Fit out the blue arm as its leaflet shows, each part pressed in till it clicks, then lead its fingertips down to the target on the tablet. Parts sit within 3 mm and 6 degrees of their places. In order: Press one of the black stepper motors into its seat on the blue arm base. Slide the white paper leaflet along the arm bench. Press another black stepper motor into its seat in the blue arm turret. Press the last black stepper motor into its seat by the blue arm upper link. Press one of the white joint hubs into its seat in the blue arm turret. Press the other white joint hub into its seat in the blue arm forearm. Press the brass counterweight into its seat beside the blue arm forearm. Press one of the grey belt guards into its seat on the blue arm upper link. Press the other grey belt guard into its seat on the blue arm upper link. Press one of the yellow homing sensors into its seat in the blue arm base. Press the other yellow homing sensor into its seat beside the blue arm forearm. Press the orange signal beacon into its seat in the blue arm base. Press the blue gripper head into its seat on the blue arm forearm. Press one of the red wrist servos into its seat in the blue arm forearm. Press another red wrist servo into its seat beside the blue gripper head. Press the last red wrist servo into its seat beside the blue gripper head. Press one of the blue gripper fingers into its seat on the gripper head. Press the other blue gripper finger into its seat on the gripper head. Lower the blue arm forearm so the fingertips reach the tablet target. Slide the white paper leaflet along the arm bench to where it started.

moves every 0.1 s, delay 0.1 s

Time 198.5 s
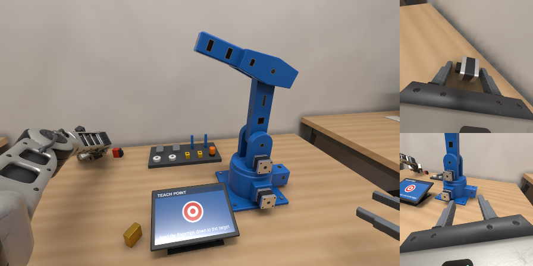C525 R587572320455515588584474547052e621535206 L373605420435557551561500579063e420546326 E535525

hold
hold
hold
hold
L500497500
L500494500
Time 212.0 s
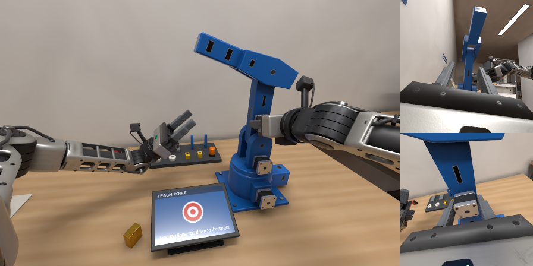C525 R542546367483534592598500518049e591525256 L494542371576436510521510403054e409542319 E535525

R504498482 L492507514489497497500
R505497478 L488509522481495495500
R505497477 L484511527475495492500
R508498475498502500500 L482513529470496489500
R515499473496505501500 L482514529468497487500
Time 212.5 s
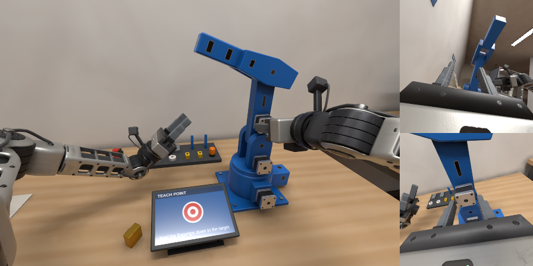C525 R544545359483534592598500518049e598525250 L489545378571435527526488404054e408543318 E535525

R529501471491510502500 L482515527468499486500
R544505472485515502500 L483516525468500486500
R555504473483518501500 L484517522468501485500
R558501475483518500500 L486518520468502484497
R555498477485516498500 L487518519469503484497
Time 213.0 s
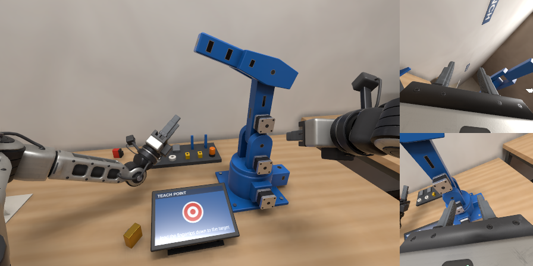C525 R559546345498548588600504501049e606518239 L480553392555447564518432429054e405543316 E535525

R547496481488513497500 L487519517469503484500
R535495486492509498500 L488519515469503484500
R523495491495506499500 L490520514470503483500
R511497496497503499500 L490520513470503483500
L491521511469503484500
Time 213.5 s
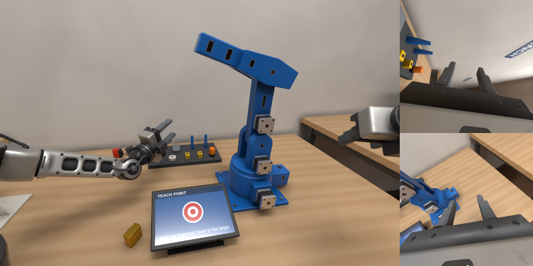C525 R584544335519565573597499476049e609512231 L473564402547479586485402484051e401541312 E535525

R500500500 L491521509469503484500
L493522508469503483500
L493522507469502484500
L493521506470501485500
L495518504474501488500
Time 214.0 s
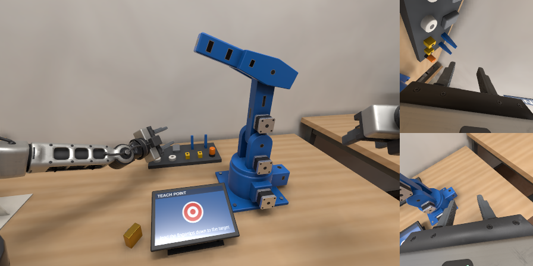C525 R585544334520566572597498475049e608512231 L469576407551514585457419539051e399540309 E535525

L496516502479500490500
L497514501481500492500
Re499500500 L498512501483500493500e504495505
L499509501486500495500e504493506
L498509501487499495500e504493506
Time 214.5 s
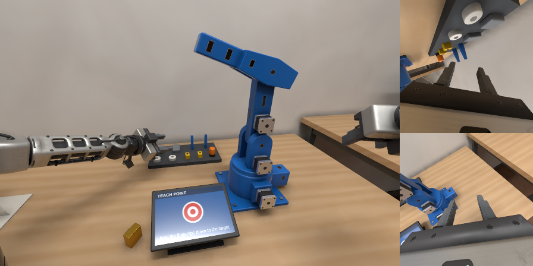C525 R585543334520566572597498475049e608512231 L467584408556534576445447564051e399539310 E535525

L497509501487499495500
L498510500488499496500
L499509501487499495500
L499514501481499493500
L500518501477498492500e512501513
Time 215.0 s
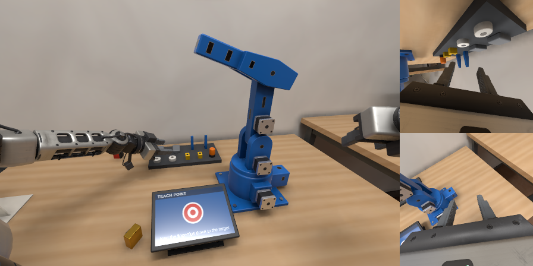C525 R585544334520566572597498475049e608512231 L466589409559547566440471574051e402537313 E535525

L502516501480498493500e513502513
L503512501487499495500e510502510
L502506501494499498500e506500506
Le502500502
hold
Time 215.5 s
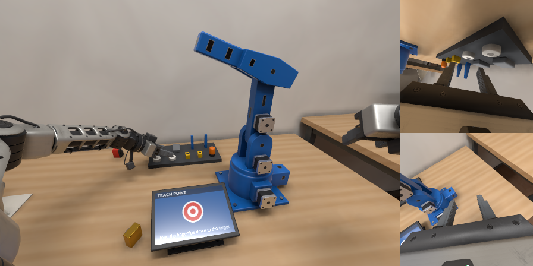C525 R585543334520566572597498475049e608512231 L467595409563558552436500577051e407537318 E535525

hold
L503507504
L507514507501501499500
L509518509
L508516508
